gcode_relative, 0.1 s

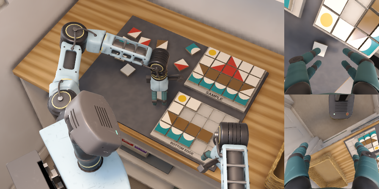R 372 -175 335, 0 0 -100, 0 100 0, 112, tips 19 -66 131, 19 66 131, -19 66 131, -19 -66 131. L 443 293 75, 0 -1 -100, -53 -85 1, 53, tips 18 35 130, 19 -35 131, -19 -35 131, -19 35 131. Base. Camera -41 -523 1509, 25 50 -83, 87 -50 -4

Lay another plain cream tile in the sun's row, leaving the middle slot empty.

T2 G91 G1 X-3.7 Y27.9 Z-0.4 A0.1 B-0.1 C5.5 S53.1
